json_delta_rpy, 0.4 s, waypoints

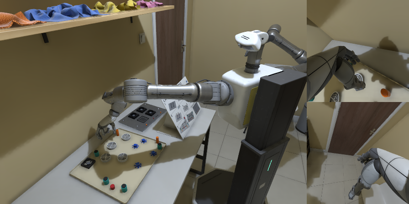R 427 -521 362, 0 0 -100, 100 0 0, 104, tips 9 -10 133, 25 112 135, 7 113 135, -11 113 131. L 434 722 73, 0 0 -100, 6 -100 0, 69, tips 12 -8 134, 26 -93 135, 7 -94 135, -11 -44 71. Base. Camera -539 856 819, 78 -38 -49, -46 -89 -5

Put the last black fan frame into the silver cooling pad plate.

{"right": {"position": {"x": 0.1, "y": 0.2, "z": 0.0}}, "left": {"position": {"x": -77.2, "y": 99.5, "z": -0.9}, "rotation": {"roll": -0.1, "pitch": 0.2, "yaw": 25.4}, "thumb": {"thumb_x": -0.3, "thumb_y": -0.2, "thumb_z": 0.0}, "index": {"index_x": 0.0, "index_y": -0.2, "index_z": 0.0}, "middle": {"middle_x": 0.0, "middle_y": -0.2, "middle_z": 0.0}, "ring": {"ring_x": 0.0, "ring_y": -0.3, "ring_z": -0.7}}, "base": {"forward": 0.0, "left": 0.1, "turn_left": 0.0}}
